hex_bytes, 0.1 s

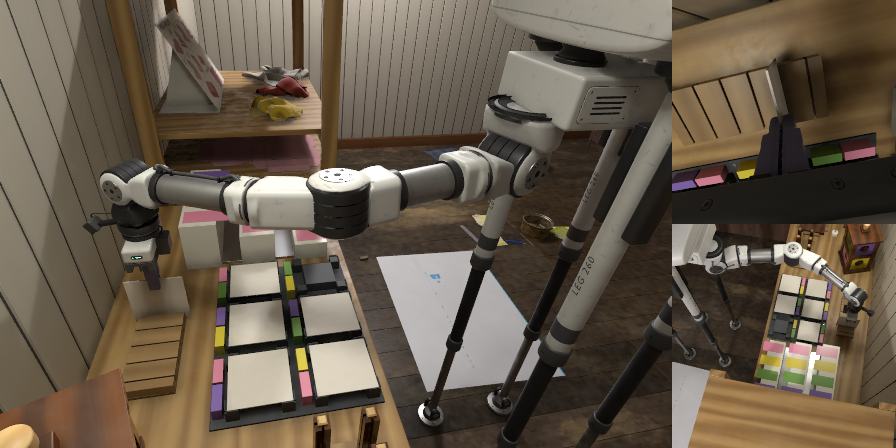R -339 546 596, -1 100 0, -20 0 98, 1. Base. Camera 659, 2 55 83, 100 -4 0

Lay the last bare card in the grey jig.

76280E7707D97FF7FFFFF800800800
